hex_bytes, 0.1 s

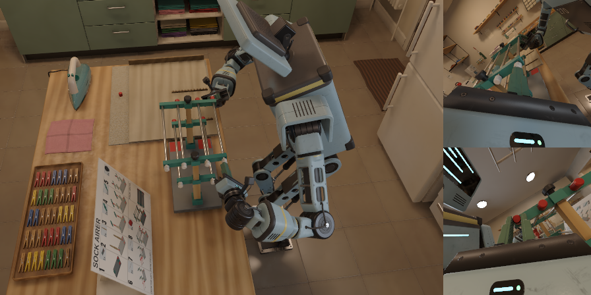R -16 1121 1230, -12 -64 -76, -93 34 -14, 17. L 30 1116 877, -22 7 97, 64 76 9, 0. Base. Camera 1384, 1 76 65, 100 -2 0

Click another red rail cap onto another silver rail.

800800800800800800FFF803803801800800800FFF800800800
